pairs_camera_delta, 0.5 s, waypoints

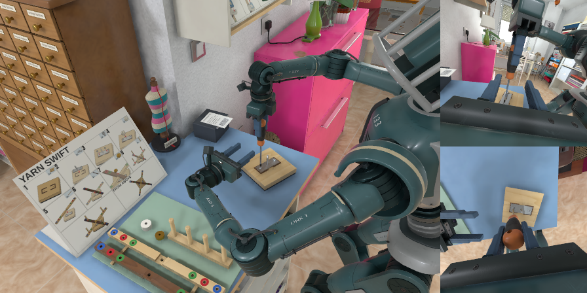R 137 -56 1148, 7 78 63, 55 -55 62, 33. L 78 14 1116, 70 -50 50, 71 42 -57, 50. Base. Camera 909, -6 -77 -64

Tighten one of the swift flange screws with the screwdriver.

R: position x=-2 y=+2 z=-1 rotation rx=-3.7 ry=-48.0 rz=-40.1 grip=-33 | L: position x=+0 y=+0 z=+0 | base forward=+0 left=+0 turn_left=+0.0
